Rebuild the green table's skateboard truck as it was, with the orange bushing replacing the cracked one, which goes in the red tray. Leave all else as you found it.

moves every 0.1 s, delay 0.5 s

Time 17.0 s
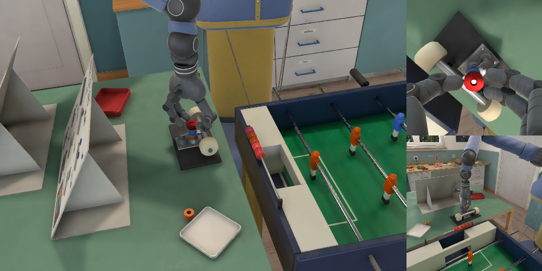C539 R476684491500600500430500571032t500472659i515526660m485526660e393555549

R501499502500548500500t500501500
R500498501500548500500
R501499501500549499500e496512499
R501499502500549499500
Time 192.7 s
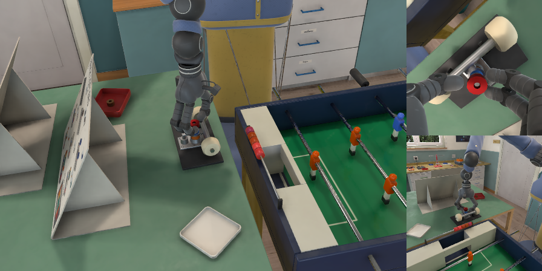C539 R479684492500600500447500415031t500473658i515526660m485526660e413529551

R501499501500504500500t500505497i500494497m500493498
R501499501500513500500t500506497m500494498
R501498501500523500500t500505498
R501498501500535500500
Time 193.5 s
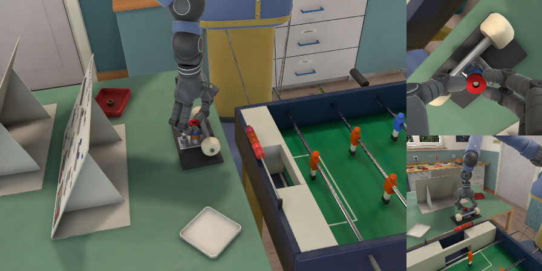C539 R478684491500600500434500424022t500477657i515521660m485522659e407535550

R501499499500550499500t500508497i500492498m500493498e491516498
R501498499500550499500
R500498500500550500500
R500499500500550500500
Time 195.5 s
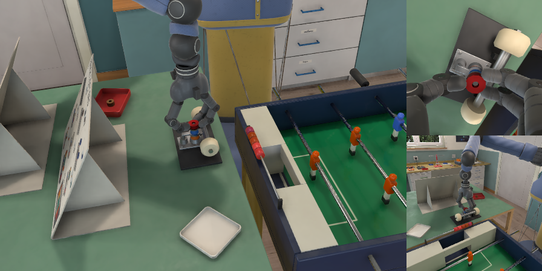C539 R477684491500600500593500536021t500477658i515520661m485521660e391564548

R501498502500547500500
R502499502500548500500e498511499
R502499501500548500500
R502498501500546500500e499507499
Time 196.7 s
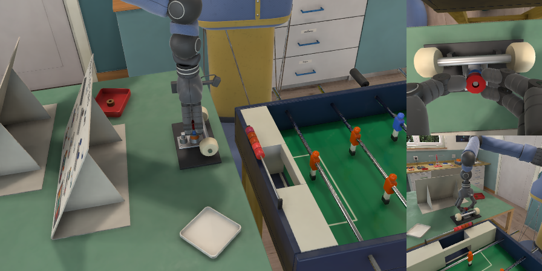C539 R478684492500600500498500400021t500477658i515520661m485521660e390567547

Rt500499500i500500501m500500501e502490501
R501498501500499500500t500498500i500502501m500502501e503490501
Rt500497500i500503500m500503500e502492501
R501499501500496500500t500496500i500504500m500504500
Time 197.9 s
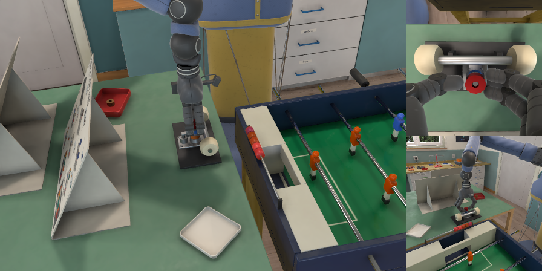C539 R477684492500600500524500403032t500472658i515526661m485526660e392560548

R500498499500454501500
R500499500500453501500
R501499500500451500500e505492500
R501498500499452500500
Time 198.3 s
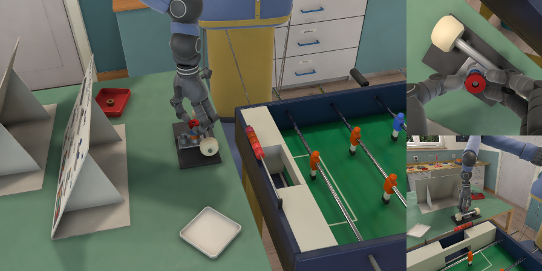C539 R477684492500600500580500441032t500472658i515526660m485526660e393557548

R501498500499452500500e506488501
R502498500500452500500
R502498499500452501500
R502499500499452501500e509490499
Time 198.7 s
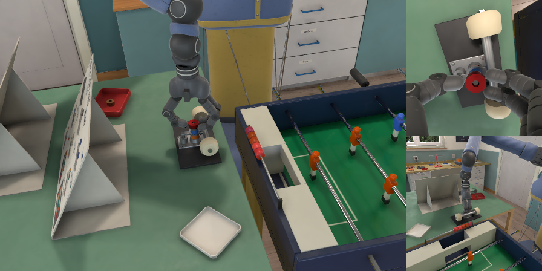C539 R477684491500600500600500508032t500472658i515526660m485526660e395553548

R501499500499452500500
R502498500500451500500e509488500
R502499501500452501500
R502498501499450501500e512487499
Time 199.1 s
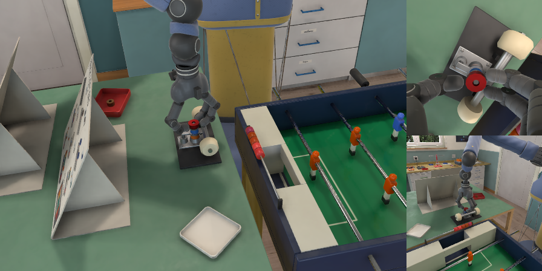C539 R477684491500600500569500572032t500472658i515526660m485526660e399548548

R503498501500449500500
R503498501500450500500e512488500
R501499501499450500500
R502498502499450500500e512487501
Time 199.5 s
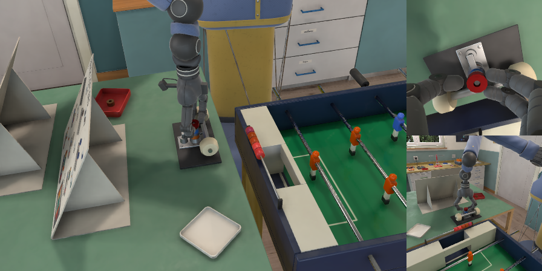C539 R478684490500600500495500600032t500472658i515527660m485526660e403542549

R502498502500449500500
R502498502500449501500
R501499502500449501500e515487500
R501499502500450500500
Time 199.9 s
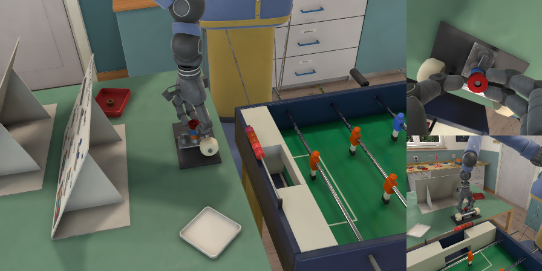C539 R478684490500600500434500575032t500472658i515527660m485526660e408536549

R501499502500450500500e515487501
R501498502499451500500
R500498502499452500500e504497500
R500499502500457500500e493508498
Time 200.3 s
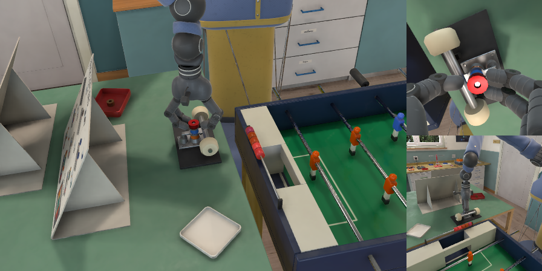C539 R478684491500600500400500508032t500472658i515527660m485527660e414529550

R500499501500466500500e484516497
R500499501500479501500e486516497
R500498501500491500500
R502498501500498500500
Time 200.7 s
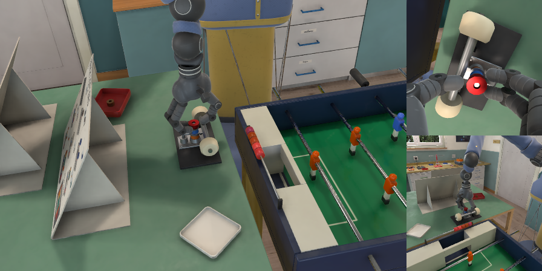C539 R478684492500600500421500439032t500472658i515527660m485527660e419524551

hold
hold
hold
hold
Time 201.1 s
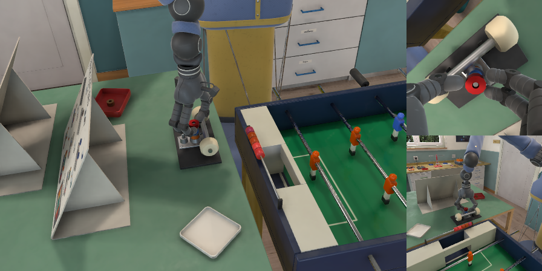C539 R478684492500600500447500415032t500472658i515527660m485527660e414528551

R500499500
hold
hold
Rt500501500i500499500m500499500
R501499502t500505500i500495500m500495500e495506498
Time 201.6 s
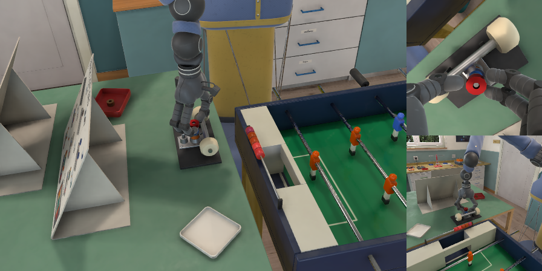C539 R478684492500600500447500415032t500472658i515527660m485527660e414528551

R500499502e491510498
R500499502t500504500i500495500m500495500e489512498
R500499502500501500500t500498500i500495500m500500499e490512498
Rt500498500i500499500m500499499e490512498
Rt500502498i500498498m500496498e492513497
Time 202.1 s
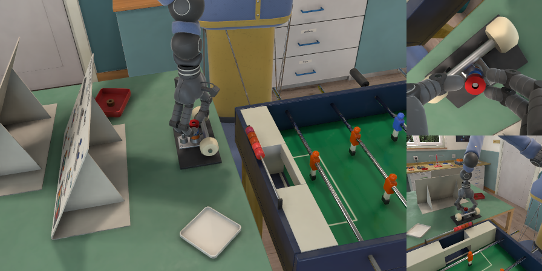C539 R478684491500600500446500416031t500473658i515526660m485526660e414529551

R501498501500501500500t500506497i500496497m500494498e490513498
R502498501500504500500t500505498i500496498m500495498e488515498
R502498501500513500500m500495498e484524496
R501498500500523500500e484526496
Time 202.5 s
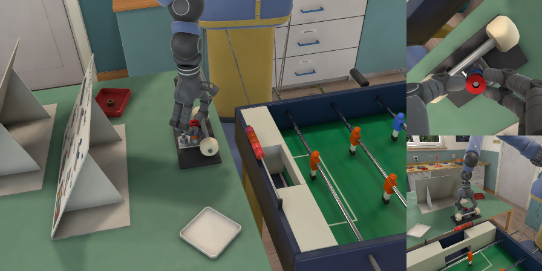C539 R477685492500600500446500416024t500475659i515521661m485523660e409533550

R500498500500535500500t500506498i500495498m500494498
R502498500500544500500t500507497i500494498m500493498
R502498500500548500500t500508496m500492497
R501498500500548500500t500508496i500493497
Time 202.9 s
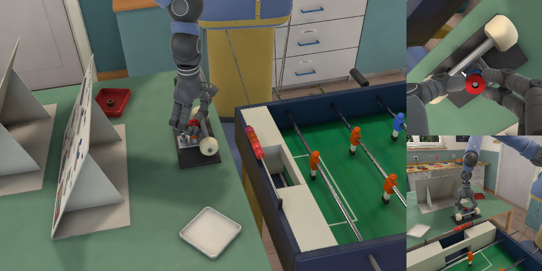C539 R478685492500600500442500419022t500476658i515520659m485521660e404539549

R501498500500549500500t500509496m500491496e495513498
R501498499500549500500
R501498499500548500500
R500498500500548500500
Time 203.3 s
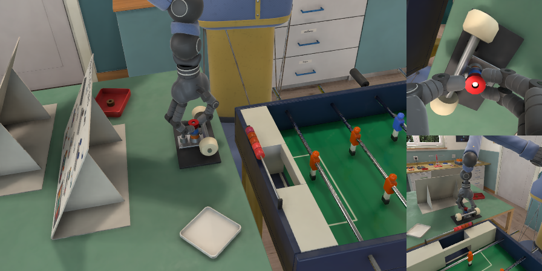C539 R478685492500600500407500462021t500477658i515520660m485521660e399547549

R500498500500548500500e495513498
R500498500500548500500
R500498500500548500500e495512499
R499498501500547500500e497505500
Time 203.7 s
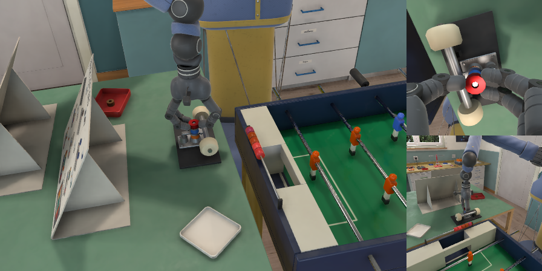C539 R478685491500600500406500534021t500477658i515519660m485521660e396553548

R500498501500545500500e498503500
R500498501500545500500
R500498501500547499500e494512500
R500498501500546499500
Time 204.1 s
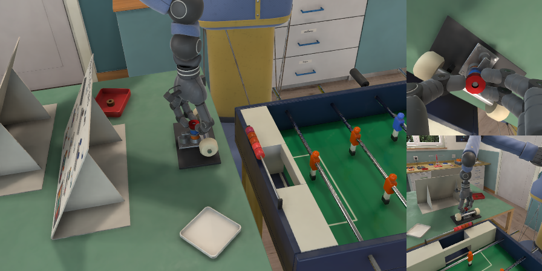C539 R478685491500600500452500588021t500477658i515519660m485520660e394558548

R500498502500541500500
R500498502500534500500
R500498502500527500500
R500498502500522500500e499504500
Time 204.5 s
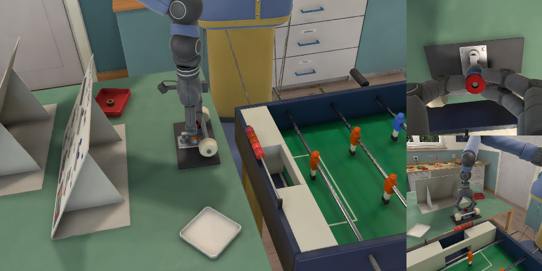C539 R477685491500600500519500598021t500477658i515519660m485521660e392560548

R501498501500520500500e504492500
R501498501500519500500e505488500
R501498501500519500500
R501498502500520500500
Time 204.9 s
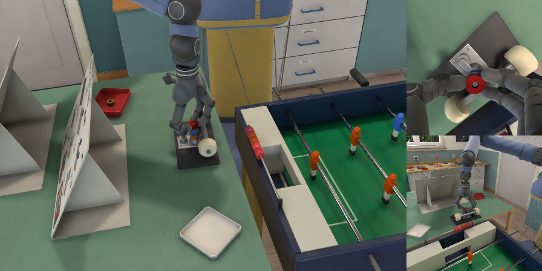C539 R477685491500600500570500572021t500477658i515519660m485521660e390564548

R500498502500520500500e498505500
R500498502500520500500
R501498501500519500500
R501498501500519500500
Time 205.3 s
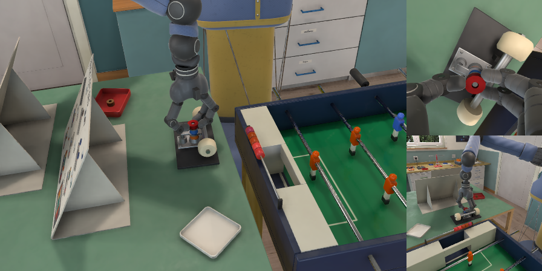C539 R477685491500600500588500547021t500477658i515519660m485521660e392561548

R501498501500520500500i500494498
R501498502500520499500e499504500
R501498502500520499500e502493501
R501498501500516500500e505489500
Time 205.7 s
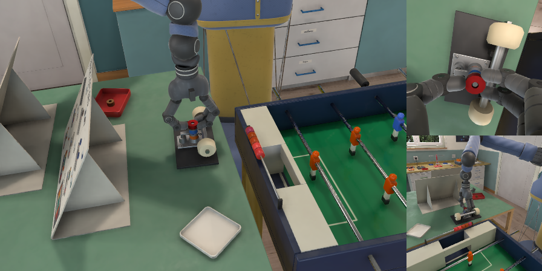C539 R476685492500600500598500519021t500477658i515519660m485521660e391563548

hold
R501498501500502500500
hold
hold
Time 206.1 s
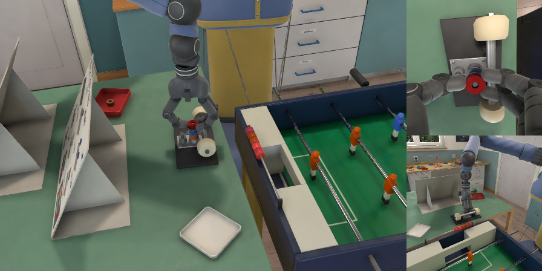C539 R476685492500600500599500489021t500477658i515519660m485521660e391562548

hold
hold
R502497501
hold
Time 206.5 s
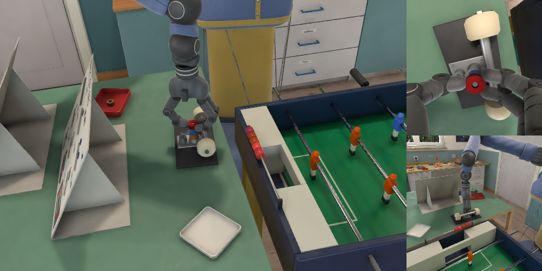C539 R477685492500600500598500479021t500477658i515519660m485521660e391561548

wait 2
R501498501499503500500
R501498501500507500500
R501497501500511500500e500501500
R501497501500513500500
R501498502500513500500
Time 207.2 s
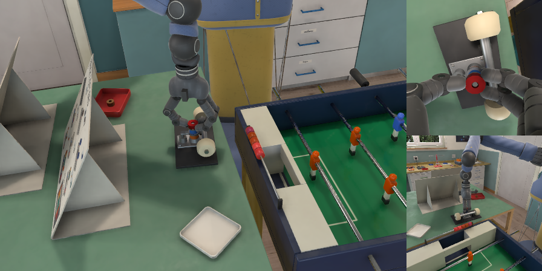C539 R477685492500600500598500479021t500477658i515519660m485521660e392561548

R501498501500513500500
R501497501500511500500
R501498501500509500500
hold
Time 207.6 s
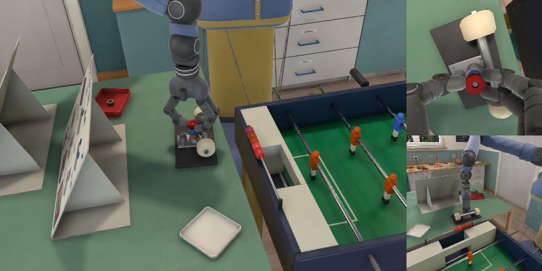C539 R477685492500600500594500465021t500477658i515519660m485521660e391561548

hold
hold
hold
R501500501499501500500
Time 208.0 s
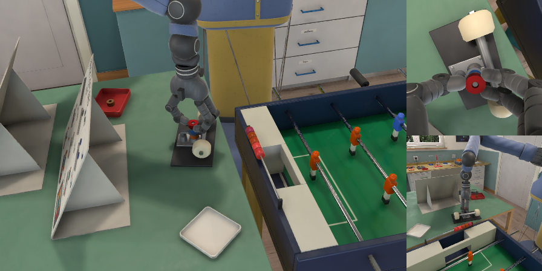C539 R477685492500600500587500450021t500477658i515519660m485521660e391563548

R501501501
R500502501500501501500
R500503501500502501500
R501502501500504500500
R501502501500506500500
R500502501500507500500
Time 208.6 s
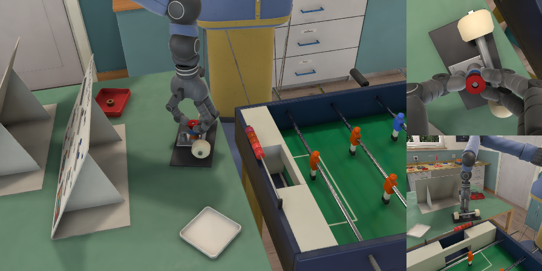C539 R477685492500600500586499449021t500477658i515519660m485521660e390563548

R501502501500508500500
R501502501500509500500
R501502501500508500500
R501502502500507500500
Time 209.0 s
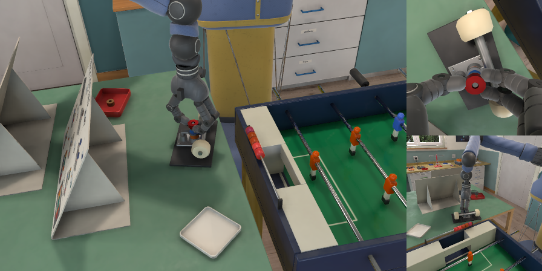C539 R477685492500600500584500446020t500477658i515519660m485520660e391563548

R501502502501506500500
hold
hold
R501499501500500500500
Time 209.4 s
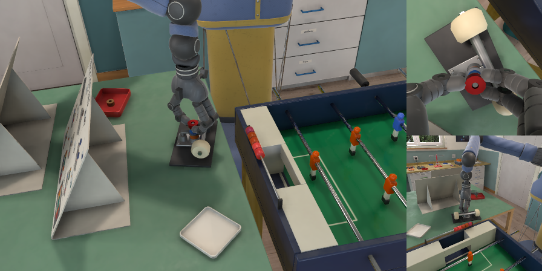C539 R477685492500600499577499437020t500477658i515519659m485520660e390565548

hold
hold
R501499501
R501498501500500500500
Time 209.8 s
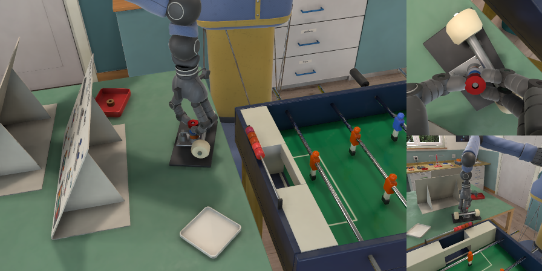C539 R477685492501600500574500432020t500477658i515519660m485521660e390565548

Ri500495499m500490496
R501499501
hold
Rm500491495
R501500501t500504498i500497499m500495498
R501502501499501501500t500499500i500501500m500499500e505496498
R501503501t500498500i500502500m500501500e507491498
R501502501500500501500t500497500i500503500m500503500e505492499
Rt500497500i500504500m500504500e503496499
R501499501t500491502i500510500m500509500
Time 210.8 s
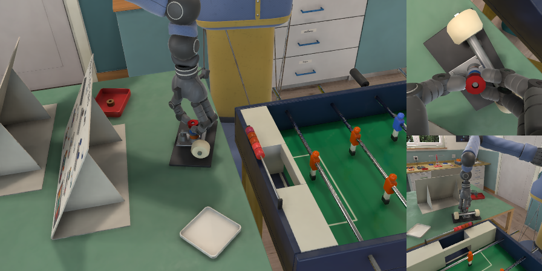C539 R477685492501600500574500433021t500477658i515519660m485521660e390565548

R501494501t500488505i500517507m500516507
R501486501t500486513i500516514m500515514
R501476501500501500500t500488515
R501468502i500505507m500505507e499484507
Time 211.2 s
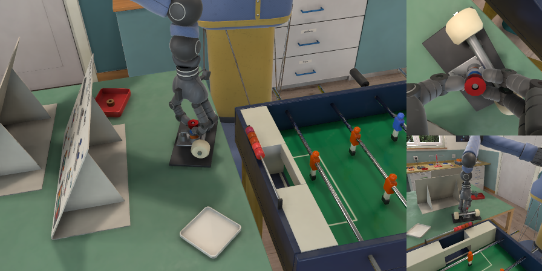C539 R477686492500600500574500432027t500473658i515522660m485524660e392561548

R501461501t500497504i500505504m500505504e500479508
R502457501t500497502m500504503e499479509
R502463501t500500499e502477508
R501473501t500500499e506474508
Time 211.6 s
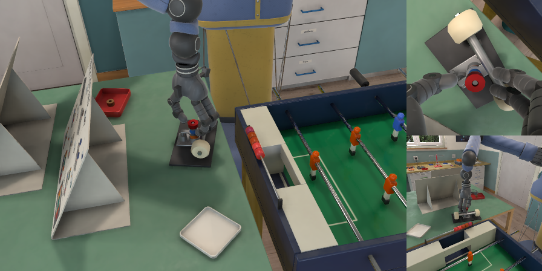C539 R477681492500600500573500432061t500457671i515541673m485541672e391558549

R501485501t500500499e506480505
R501494501t500499500
hold
hold
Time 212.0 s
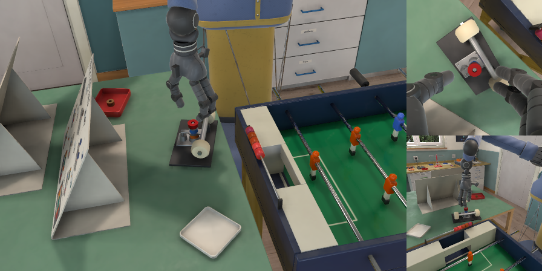C539 R477665492500600500573500432070t500453676i515546676m485546677e392548553

hold
hold
hold
hold
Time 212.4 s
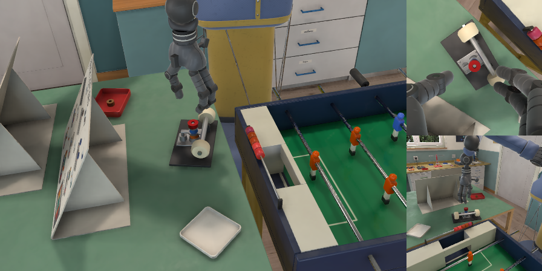C539 R477661492500600500573500432071t500453675i515546676m485546677e393542555

hold
hold
hold
hold
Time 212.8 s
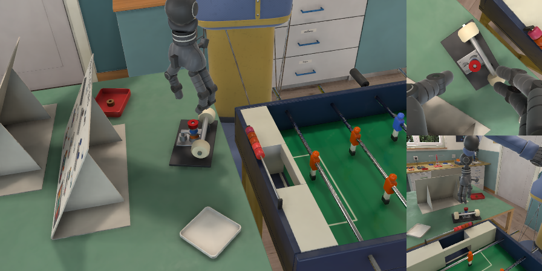C539 R477661492500600500573500432071t500453675i515546676m485546677e393542554

hold
hold
hold
hold
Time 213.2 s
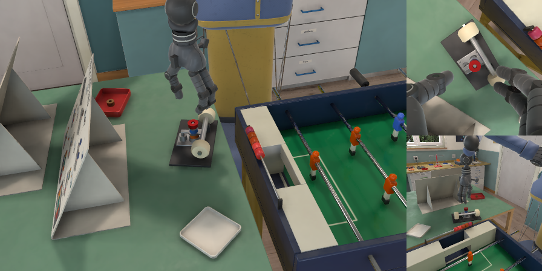C539 R477661492500600500573500432071t500453675i515546676m485546677e393542554

done
